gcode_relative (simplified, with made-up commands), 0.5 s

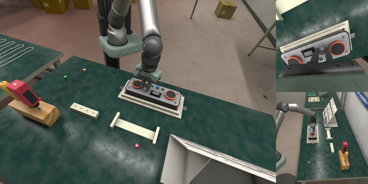R 595 -104 82, 0 0 -100, -92 -38 0, 21. Base. Camera 933 -393 550, -53 38 -76, 52 85 6

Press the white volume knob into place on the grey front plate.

G91 G1 X0.3 Y-0.3 Z-10.8 A0.0 B0.0 C0.0 S0.0
